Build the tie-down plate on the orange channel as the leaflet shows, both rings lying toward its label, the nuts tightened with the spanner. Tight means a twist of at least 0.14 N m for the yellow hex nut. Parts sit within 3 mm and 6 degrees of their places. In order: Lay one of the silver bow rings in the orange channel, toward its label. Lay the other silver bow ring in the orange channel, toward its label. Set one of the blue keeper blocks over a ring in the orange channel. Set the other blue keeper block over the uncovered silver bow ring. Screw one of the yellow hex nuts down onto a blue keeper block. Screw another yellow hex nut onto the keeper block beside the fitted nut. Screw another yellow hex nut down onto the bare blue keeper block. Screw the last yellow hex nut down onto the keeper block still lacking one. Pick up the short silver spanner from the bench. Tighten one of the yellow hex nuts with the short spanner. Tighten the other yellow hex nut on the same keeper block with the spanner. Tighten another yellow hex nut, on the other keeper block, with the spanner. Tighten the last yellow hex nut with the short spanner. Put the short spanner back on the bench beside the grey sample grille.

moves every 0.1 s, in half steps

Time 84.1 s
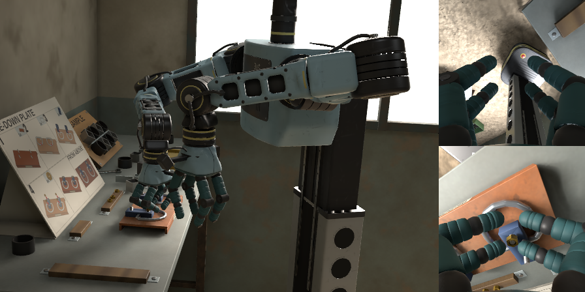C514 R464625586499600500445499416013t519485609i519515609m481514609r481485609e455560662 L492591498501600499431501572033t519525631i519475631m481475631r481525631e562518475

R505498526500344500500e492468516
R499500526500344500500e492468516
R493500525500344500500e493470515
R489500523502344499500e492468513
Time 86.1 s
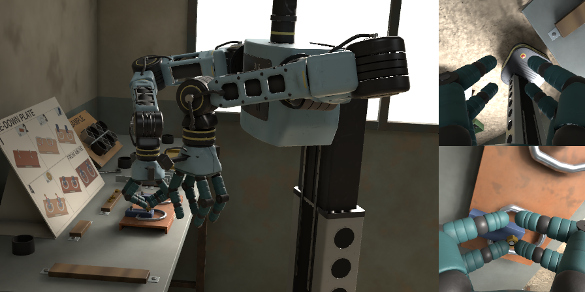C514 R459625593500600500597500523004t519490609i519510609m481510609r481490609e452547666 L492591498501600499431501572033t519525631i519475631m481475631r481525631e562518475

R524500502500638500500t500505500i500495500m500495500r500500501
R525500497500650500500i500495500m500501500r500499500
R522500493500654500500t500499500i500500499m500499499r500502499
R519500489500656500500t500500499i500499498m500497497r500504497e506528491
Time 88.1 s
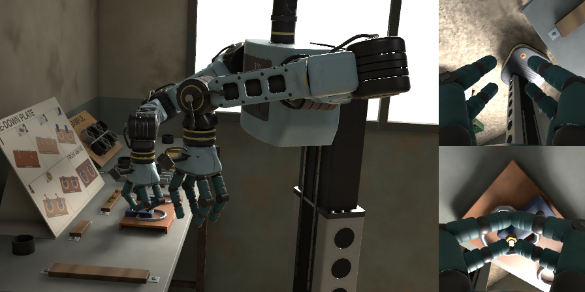C514 R456625585500600500441500580000t519492608i519507608m481510610r481489610e460571662 L492591498501600499431501572033t519525631i519475631m481475631r481525631e562518475

Rt500501500i500500499
Rt500502499i500498498m500494496r500507496
Rt500504498i500496497m500492495r500509494
Rt500502499i500498498m500494496r500507496
R500500500498494501500t500501499i500499499m500495496r500506496
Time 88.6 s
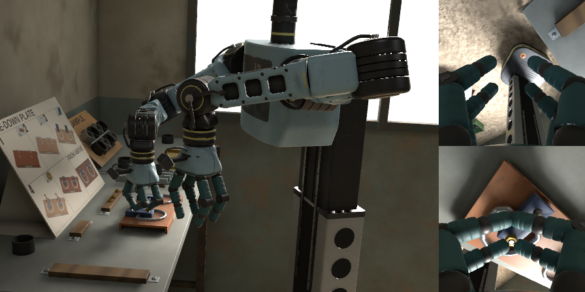C514 R456625586500600500444500583000t519494608i519506607m481510610r481489610e461571662 L492591498501600499431501572033t519525631i519475631m481475631r481525631e562518475

R502500499498486501500t500497500i500503500m500499498r500502497
R505500496500458500500t500493501i500506501m500503499r500498499
R510498493500420500500t500493501i500507501m500504499r500496499
R516498491500386500500m500505500
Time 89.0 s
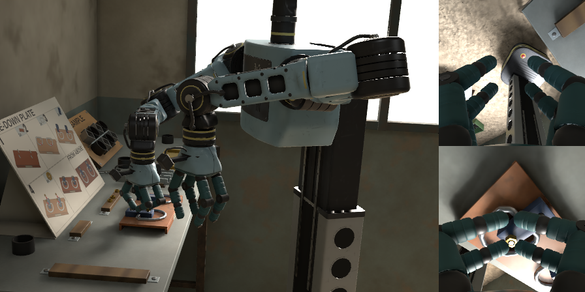C514 R456625585500600500429500570007t519488609i519511608m481512609r481488609e460570661 L492591498501600499431501572033t519525631i519475631m481475631r481525631e562518475

R521498492500366500500m500503500e484472492
R522498496500360500500e484470492
R524498499500358500500e485470496
R524500505500360500500e487472499
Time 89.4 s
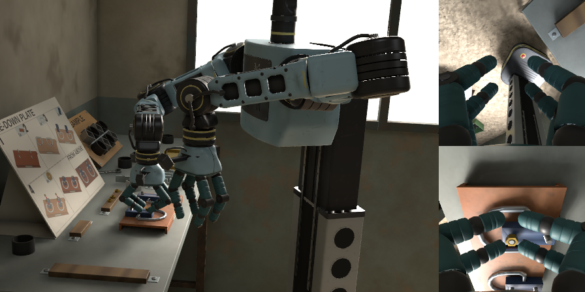C514 R460625583500600500400500499012t519486609i519514609m481514609r481486609e457566660 L492591498501600499431501572033t519525631i519475631m481475631r481525631e562518475

R522500509499360498500e488472504
R521500515500360500500
R520498517500358500500
R515498521500358500500
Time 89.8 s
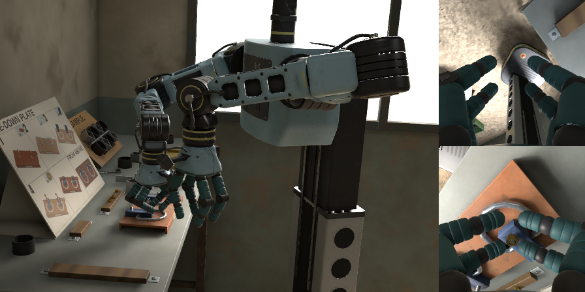C514 R463625585499600500425499434012t519486609i519514609m481514609r481485609e456561661 L492591498501600499431501572033t519525631i519475631m481475631r481525631e562518475

R511498522502358499500
R507500522502358499500
R502500523502358499500e489466513
R498500524500360500500e491466514
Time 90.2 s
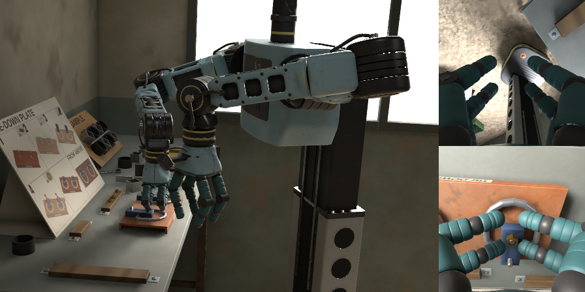C514 R465625588500600500507500400012t519486609i519514609m481514609r481485609e454557663 L492591498501600499431501572033t519525631i519475631m481475631r481525631e562518475

R492498523500360500500e491466514
R488498521500360500500e494472512
R485498521500358500500e494470509
R483498515500358500500
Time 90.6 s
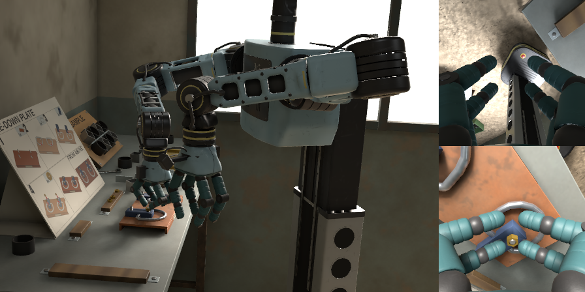C514 R463625592500600499577500436012t519486609i519514609m481514609r481485609e453552666 L492591498501600499431501572033t519525631i519475631m481475631r481525631e562518475

R481500511501358502500
R479500505501358502500
R478500501501358502500
R483500500500384500500
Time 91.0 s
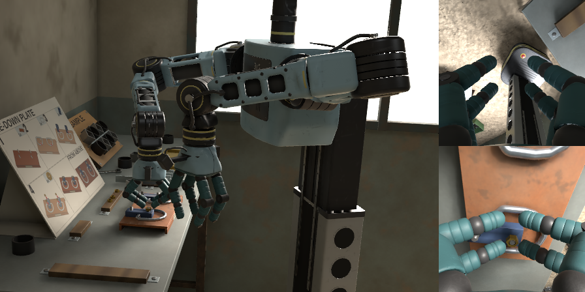C514 R460625593500600500600500502012t519486609i519514609m481514609r481485609e452548666 L492591498501600499431501572033t519525631i519475631m481475631r481525631e562518475

R490500500500426500500
hold
hold
hold
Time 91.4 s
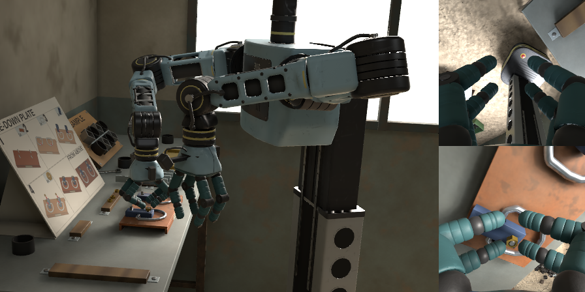C514 R458625592500600500590500544012t519486609i519514609m481514609r481485609e452547665 L492591498501600499431501572033t519525631i519475631m481475631r481525631e562518475

hold
R502500503500510500500t500505500i500495500m500495500r500505500
R505500504500526500500
R514500505500568500500t500505500r500505500e501504502
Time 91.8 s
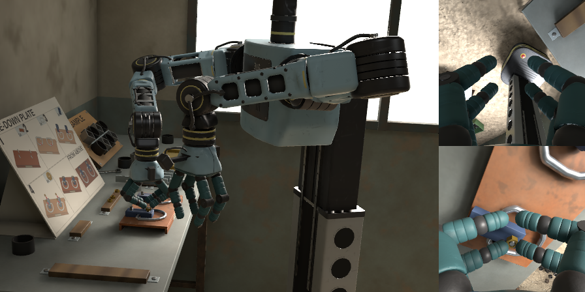C514 R458625592500600500593500536004t519490609i519510609m481511609r481489609e452547665 L492591498501600499431501572033t519525631i519475631m481475631r481525631e562518475

R520498503500608500500t500505500i500495500m500495500r500505500
R524498502500638500500t500505500i500495500m500495500r500505500
R524500499500650500500m500500499r500500499
R524502492500654500500t500500499i500499499m500497497r500503497
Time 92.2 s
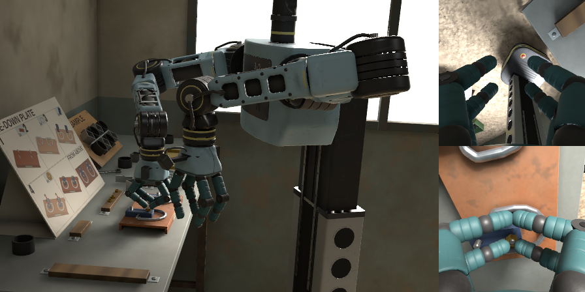C514 R462625592500600500592500461000t519494610i519507610m481510610r481490610e453550666 L492591498501600499431501572033t519525631i519475631m481475631r481525631e562518475

R522502489500656500500i500499498e506530491
R518500484500656500500e505528486
R513500481500656500500e505528484
R507500480500656500500e507532482
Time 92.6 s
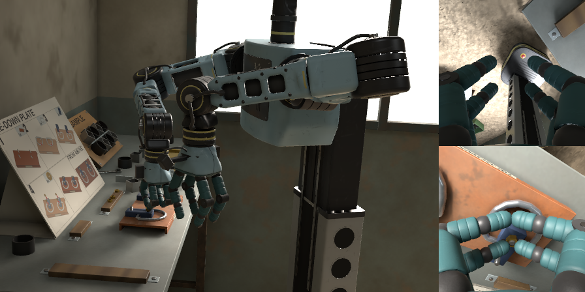C514 R464625589500600501527501404000t519493608i519507608m481511610r481490609e454555664 L492591498501600499431501572033t519525631i519475631m481475631r481525631e562518475

R502500479498656501500e508532484
R496500478497656500500e509532486
R492500479497656500500
R487500482497656500500
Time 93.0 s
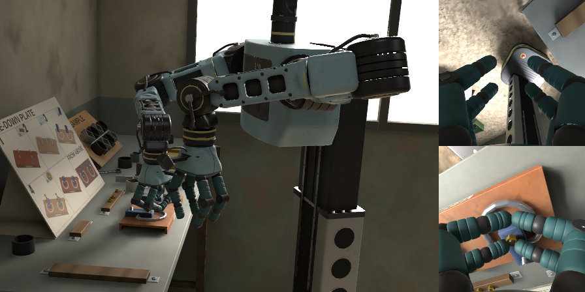C514 R464625585500600500442500419000t519493608i519507608m481511609r481490609e455560661 L492591498501600499431501572033t519525631i519475631m481475631r481525631e562518475

R482500486498656501500
R480500490500656500500
R479500495500656500500e513526498
R478500501498654501500e512524503
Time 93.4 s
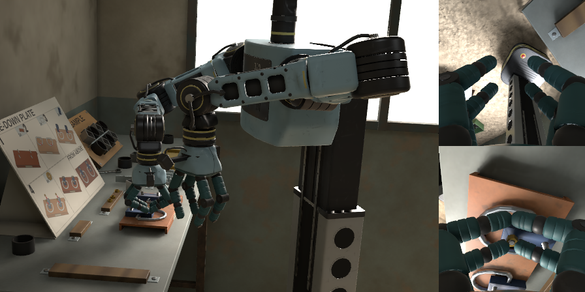C514 R460625583501600500400501495000t519493608i519507608m481510609r481490610e457566660 L492591498501600499431501572033t519525631i519475631m481475631r481525631e562518475

R478500507498654501500e515526507
R479500513500656503500e515528511
R482500516500648500500e518528511
R488500514500606500500e513520508
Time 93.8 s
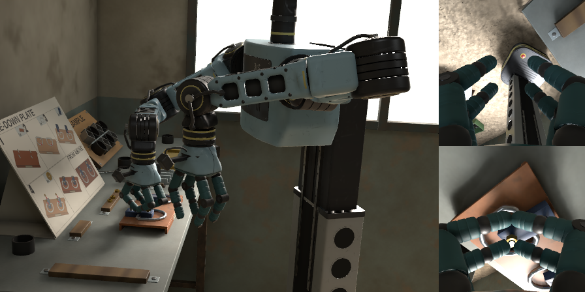C514 R457625585500600500432500573000t519493608i519507608m481510609r481490609e460570661 L492591498501600499431501572033t519525631i519475631m481475631r481525631e562518475

R494500509500558500500
hold
hold
hold
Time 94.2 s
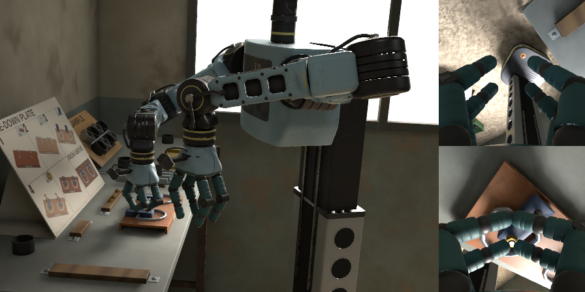C514 R456625585500600500444500583000t519493608i519507608m481510609r481490609e461571662 L492591498501600499431501572033t519525631i519475631m481475631r481525631e562518475

hold
R501500502500490500500i500500499m500498499
R504498499500474500500t500497500i500503500m500501499r500500499
R509498496498432501500t500494501i500506501m500504500r500497500
R514498492498392501500t500493501i500507501m500505500r500496500
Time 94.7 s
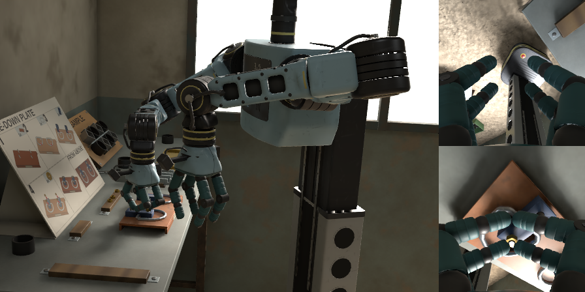C514 R457625585500600500433500574003t519491609i519509608m481510608r481490609e460571662 L492591498501600499431501572033t519525631i519475631m481475631r481525631e562518475

R520498490498362501500i500505501r500496500e482470489
R525498494500350500500
R526498498500346500500
R525498504500344500500
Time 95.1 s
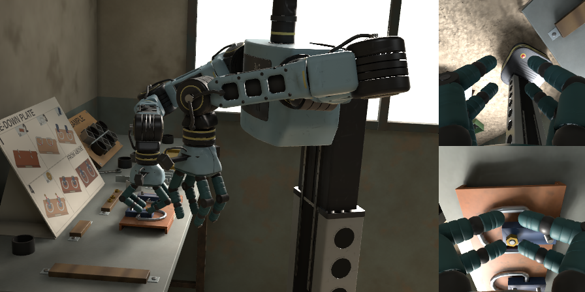C514 R460625583500600500400500502012t519486609i519514609m481514609r481486609e458566660 L492591498501600499431501572033t519525631i519475631m481475631r481525631e562518475

R523500511500344500500e486468501
R522500516500344500500e486468505
R520500520500344500500e486466508
R517500523502344499500
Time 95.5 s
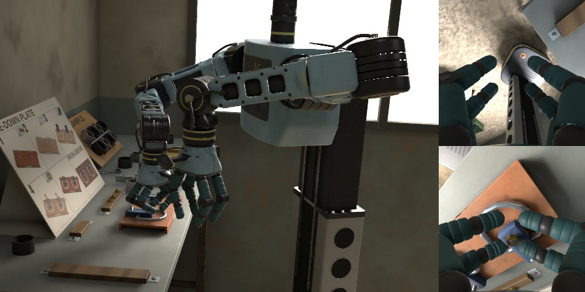C514 R464625585499600499437499423012t519486609i519514609m481514609r481486609e455561661 L492591498501600499431501572033t519525631i519475631m481475631r481525631e562518475

R509498526502344499500
R505498526502344499500
R497498527500346500500
R493500525500346500500e492464516
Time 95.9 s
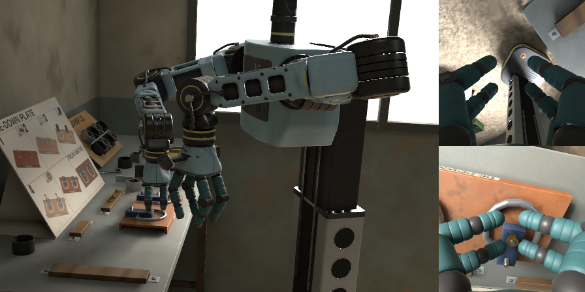C514 R464625589500600500521500402012t519486609i519514609m481514609r481486609e454556664 L492591498501600499431501572033t519525631i519475631m481475631r481525631e562518475

R489500523500344500500e491462512
R485500521500344500500
R481498514501344502500
R478498511501344502500
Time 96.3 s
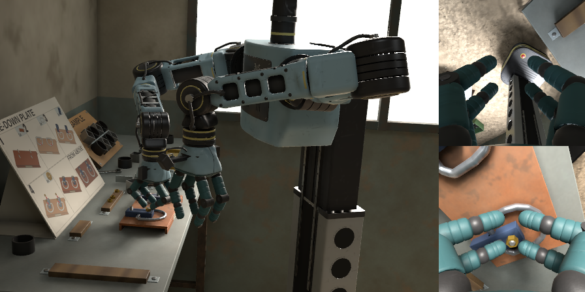C514 R462625592500600499589500455012t519486609i519514609m481514609r481486609e453550666 L492591498501600499431501572033t519525631i519475631m481475631r481525631e562518475

R476500505501344502500
R478500501500352500500e494474492
R484500499500394500500
R493498500500442500500
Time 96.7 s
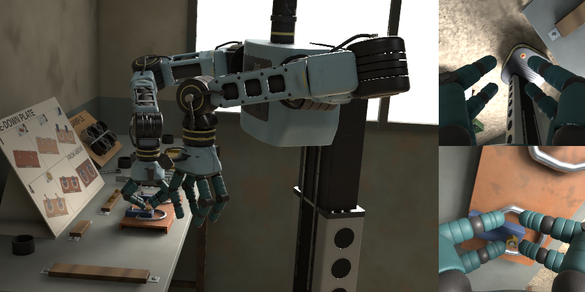C514 R459625592500600500596500529012t519486609i519514609m481514609r481486609e452546665 L492591498501600499431501572033t519525631i519475631m481475631r481525631e562518475

hold
hold
hold
hold
R501500502500510500500t500505500i500495500m500495500r500505500
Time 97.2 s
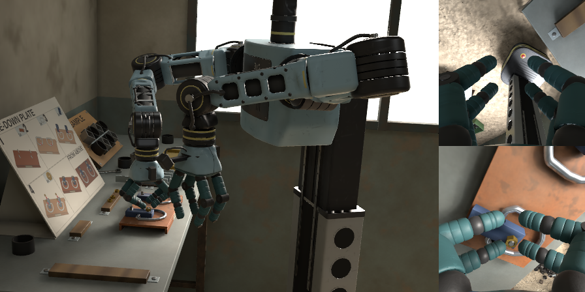C514 R458625592500600500590500544012t519486609i519514609m481514609r481486609e452546665 L492591498501600499431501572033t519525631i519475631m481475631r481525631e562518475

R504500502500526500500
R511500505500568500500t500505500i500495500r500505500
R519500506500608500500t500505500i500495500m500495500r500505500
R524500502500638500500t500505500i500495500m500501500r500505500
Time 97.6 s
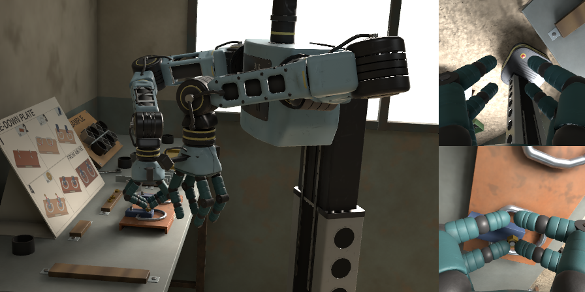C514 R459625593500600500599500514001t519491609i519509609m481510609r481490609e452548666 L492591498501600499431501572033t519525631i519475631m481475631r481525631e562518475

R526500498500650500500t500500499i500499499m500499499r500501499e504524499
R524500492500654500500t500500498i500498498m500497497r500503497
R523500488500656500500i500499498m500497498r500502498
R518500484500656500500t500502498i500497497m500495497r500504497
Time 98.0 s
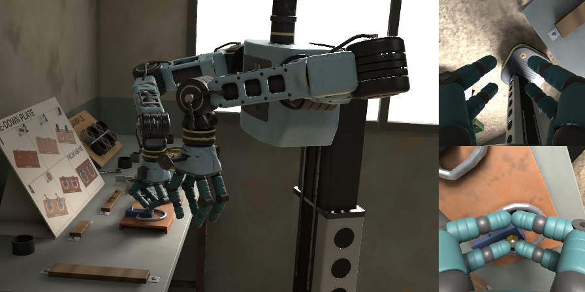C514 R463625591500600500574500433000t519493608i519507608m481510609r481491609e453552665 L492591498501600499431501572033t519525631i519475631m481475631r481525631e562518475

R513500481500656500500t500503498i500496496m500493495r500506495
R507500480498656501500i500496497m500493496e507530482
R503500478498656501500t500500501i500501500m500498498r500502498e507528482
R496500478497656500500i500501501m500498499
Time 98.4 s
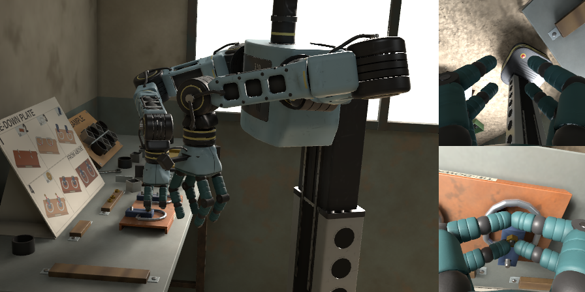C514 R465625588499600501494500400000t519494608i519506607m481510609r481491609e454557662 L492591498501600499431501572033t519525631i519475631m481475631r481525631e562518475

R492500479497656500500
R487500482497656500500i500499500
R482500486498656501500t500501498i500497498m500496497r500505496
R480500490500656500500t500503498i500495497m500494496r500507496e512526493
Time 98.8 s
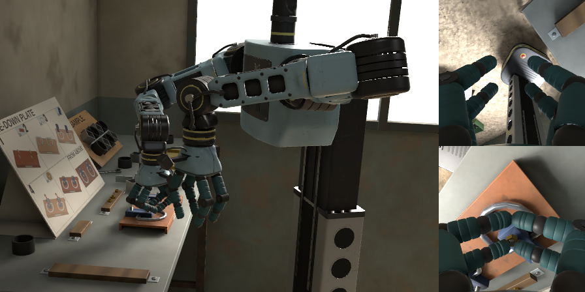C514 R462625584500600500418500443000t519493608i519507608m481510609r481490609e456563660 L492591498501600499431501572033t519525631i519475631m481475631r481525631e562518475

R478500497500656500500r500507495e512524496
R477500502498654501500t500499500i500501500m500498499r500503498e512524503
R478500507498654501500t500499500i500501500e515528507
R478500511498654501500e517528510
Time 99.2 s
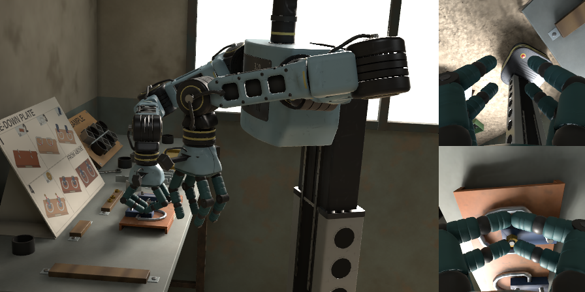C514 R459625584500600500404500528000t519493608i519507608m481510609r481490609e458568660 L492591498501600499431501572033t519525631i519475631m481475631r481525631e562518475

R482500516498648501500t500501499i500499499m500497498r500504497e518528511
R488500514501606502500t500503499i500496498m500495497r500506496
R494500509501558502500t500503498i500495497m500494496r500507495
hold
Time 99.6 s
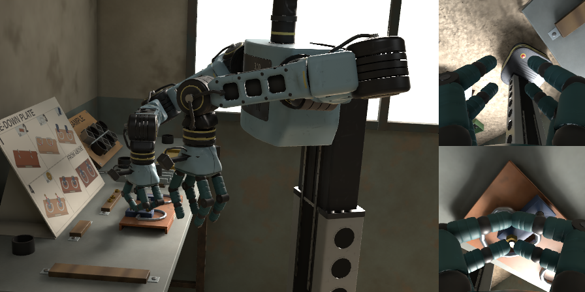C514 R456625585500600500442500582000t519494608i519506607m481509609r481490609e461571662 L492591498501600499431501572033t519525631i519475631m481475631r481525631e562518475

Rt500499500i500501500m500498498r500503498
hold
hold
R501498502500490500500m500499499r500502498
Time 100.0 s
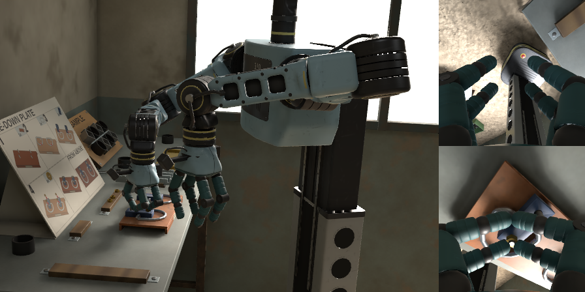C514 R456625585500600500444500583000t519493608i519507608m481510609r481490609e461571662 L492591498501600499431501572033t519525631i519475631m481475631r481525631e562518475

R502498499500474500500t500497501i500503501m500501500r500499499
R508498494500434500500t500494501i500506501m500504500r500497499
R516498491500392500500t500494501i500507501m500505501r500496500
R521498492500362500500i500505501e483472490
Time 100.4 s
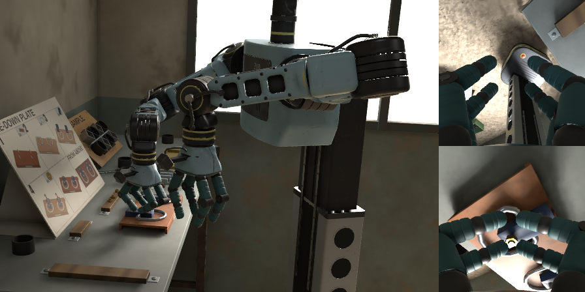C514 R457625584499600500416499554010t519487609i519513609m481513609r481487609e460570661 L492591498501600499431501572033t519525631i519475631m481475631r481525631e562518475

R525498494500348500500e481468491
R524498499499346498500t500499500m500501500e482468496
R525498504499344498500e484470499
R523500511500344500500e486470505
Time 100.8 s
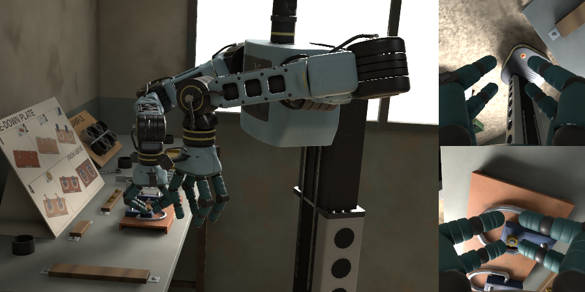C514 R461625584499600500405499468012t519486609i519514609m481514609r481486609e457565660 L492591498501600499431501572033t519525631i519475631m481475631r481525631e562518475

R523500515500344500500e488470507
R520500520502344499500e489468508
R515498524502346499500e488466511
R509498526502346499500
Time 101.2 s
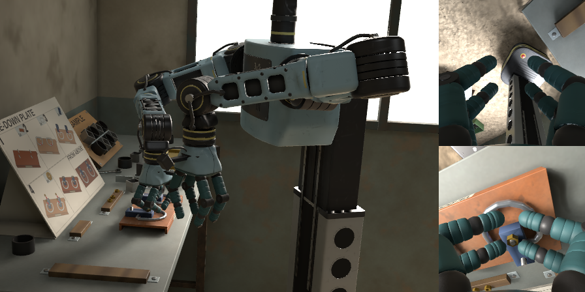C514 R464625587499600500466499406012t519486609i519514609m481514609r481486609e455560662 L492591498501600499431501572033t519525631i519475631m481475631r481525631e562518475

R505500526500344500500
R499500526502344499500
R493500525502344499500
R488498521500344500500
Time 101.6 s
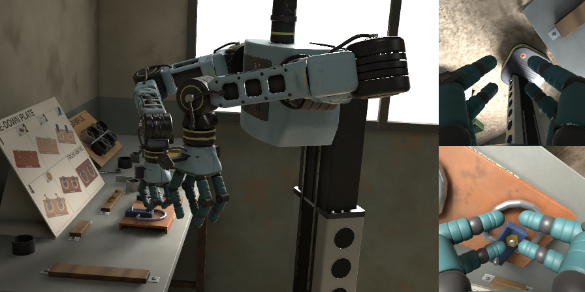C514 R464625590500600500552500415012t519486609i519514609m481514609r481486609e454555664 L492591498501600499431501572033t519525631i519475631m481475631r481525631e562518475

R485498521500344500500e493464510
R482498516500344500500
R478498511501346502500
R476500505501346502500
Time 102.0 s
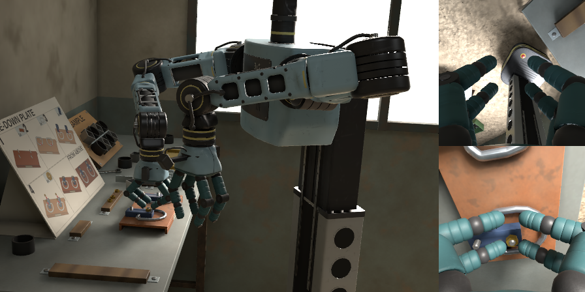C514 R460625593500600500599500487012t519486609i519514609m481514609r481486609e452549666 L492591498501600499431501572033t519525631i519475631m481475631r481525631e562518475

R478500501501352502500
R486500501500394500500
R493500500500442500500
hold
